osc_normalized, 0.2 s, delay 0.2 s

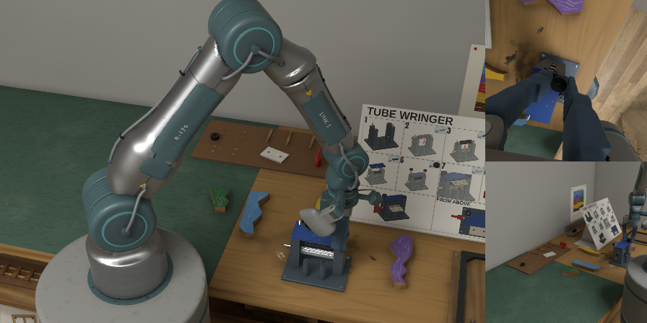R 387 -303 121, 0 0 -100, -96 -28 0, 25. Base. Camera -662 -732 1238, 66 43 -62, 52 -85 -3

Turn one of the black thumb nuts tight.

[0.005, 0.032, 0.001, 0.001, 0.014, -0.666, 0.69, 0.000, 0.000, 0.000]
